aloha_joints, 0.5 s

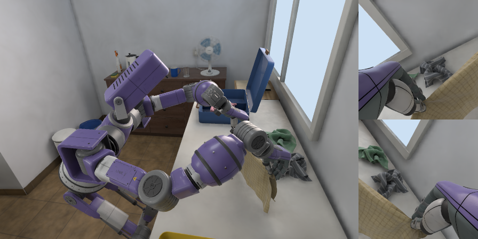R joints 125 27 -61 64 74 -74 3, 708 -110 172, 6 4 -100, 85 52 8, 0, tips 17 43 124, 20 56 126, 6 52 126, -13 47 122. L joints 132 32 -75 99 58 -100 74, 608 105 172, 6 2 -100, -96 -26 -7, 0, tips 15 -39 125, 21 -53 125, 6 -51 125, -13 -47 122. Torso joints 282. Base. Camera 555 -680 690, -23 84 -49, 97 22 -7
[2.304, 0.560, -1.305, 1.734, 1.006, -1.739, 1.295, 0.00, 0.015, -0.039, 0.125, 0.021, -0.053, 0.125, 0.006, -0.051, 0.125, -0.013, -0.047, 0.122, 2.184, 0.463, -1.068, 1.113, 1.300, -1.293, 0.047, 0.00, 0.017, 0.043, 0.124, 0.020, 0.056, 0.126, 0.006, 0.052, 0.126, -0.013, 0.047, 0.122, 0.282, 0.000, 0.000, 0.000]

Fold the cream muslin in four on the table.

[2.261, 0.581, -1.338, 1.750, 0.928, -1.680, 1.307, 0.00, 0.020, -0.078, 0.104, 0.019, -0.032, 0.115, 0.005, -0.040, 0.119, -0.013, -0.047, 0.122, 2.114, 0.476, -1.061, 1.154, 1.243, -1.185, 0.081, 0.00, 0.020, 0.078, 0.104, 0.019, 0.033, 0.115, 0.005, 0.040, 0.120, -0.013, 0.046, 0.122, 0.281, 0.000, 0.000, 0.000]
